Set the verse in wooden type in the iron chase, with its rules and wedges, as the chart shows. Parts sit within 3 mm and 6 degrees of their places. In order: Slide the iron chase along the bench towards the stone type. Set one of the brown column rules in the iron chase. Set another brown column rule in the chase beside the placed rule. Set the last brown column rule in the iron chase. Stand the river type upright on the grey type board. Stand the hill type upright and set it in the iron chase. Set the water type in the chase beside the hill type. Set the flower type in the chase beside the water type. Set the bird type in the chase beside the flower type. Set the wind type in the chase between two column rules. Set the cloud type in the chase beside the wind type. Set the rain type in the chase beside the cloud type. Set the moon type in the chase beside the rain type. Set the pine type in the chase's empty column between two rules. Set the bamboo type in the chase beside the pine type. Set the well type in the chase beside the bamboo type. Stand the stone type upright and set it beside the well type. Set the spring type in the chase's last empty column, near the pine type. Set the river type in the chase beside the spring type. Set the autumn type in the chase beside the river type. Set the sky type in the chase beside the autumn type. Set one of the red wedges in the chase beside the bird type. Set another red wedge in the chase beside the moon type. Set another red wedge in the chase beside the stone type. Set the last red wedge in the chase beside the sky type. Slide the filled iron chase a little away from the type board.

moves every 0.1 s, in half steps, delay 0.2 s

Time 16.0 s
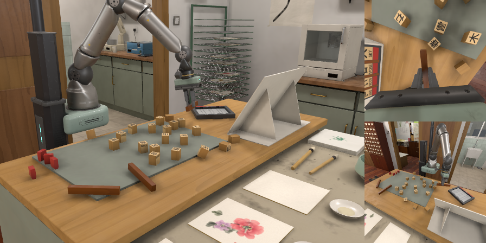C518 R517599609516598491405518527014e435488625

R551502584500462496500
R537508564500470496500
R522528538501482497500
R510544517500492500500
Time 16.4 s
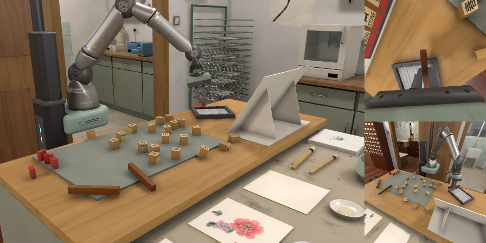C518 R531600630522598497403521494014e442492628

R503542505500498500500
R500532500
R499518498
hold
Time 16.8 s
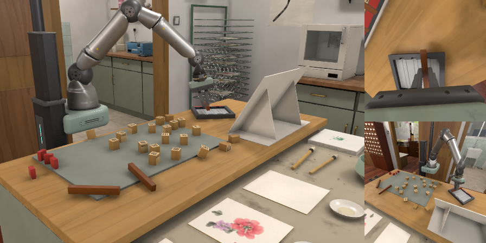C518 R534607636523597499404522485014e447497629

hold
R499500498
hold
R500500500
hold
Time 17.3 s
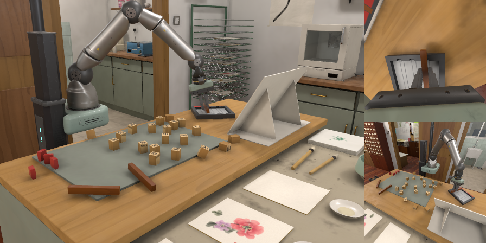C518 R534610635523597499404522486014e448498629

hold
R500502500
R500506500
R500508500
R501508502
R500504504
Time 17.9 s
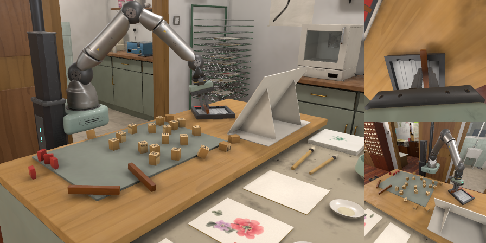C518 R534611635523597499404522486014e449498629

R500502504
R501504502504500500500
R500508500508500503500
R496506497505500506500
